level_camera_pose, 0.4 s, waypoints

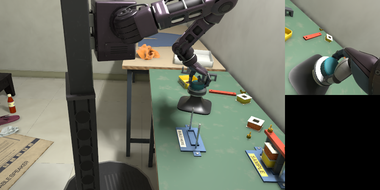R 270 431 994, 0 100 0, 100 0 -5, 49, tips 12 8 105, 20 70 105, 5 69 105, -8 34 53, -18 33 48. Base. Camera 1338, 2 44 90, 100 -4 0
R567608498500600500600500495049t500500500i500500500m500500500r500500500l500500500 B500500500

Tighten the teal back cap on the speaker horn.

R567611499499600500597501475033t506547482i498474494m500477493r500500498l501501497
